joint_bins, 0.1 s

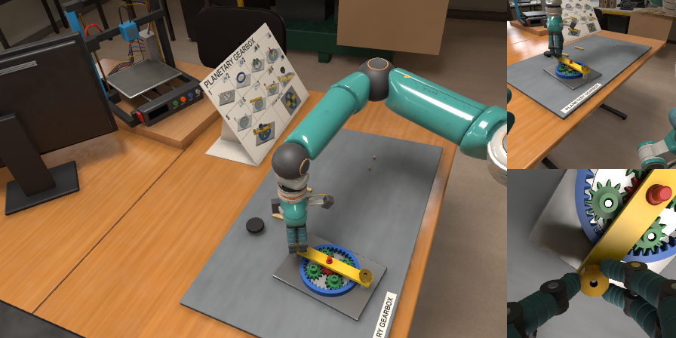R joints 94 92 -65 108 96 -83 -40, 493 -354 809, 1 0 -100, 18 98 0, 15, tips 0 -16 145, 12 15 146, -12 16 146. L joints 41 45 25 125 -59 89 -130, 374 170 958, -4 -96 -26, -100 5 -5, 126, tips 0 75 145, 12 -74 147, -12 -74 147. Torso joints 342. Base. Camera 636 262 1575, -9 -76 -65, -97 21 -12

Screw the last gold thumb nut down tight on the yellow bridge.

127 128 129 128 128 128 168 0 128 128 128 128 128 128 128 128 128 128 128 128 128 128 128 128 255 128 128 128 128 128 128 128 128 128 128 128 128 128
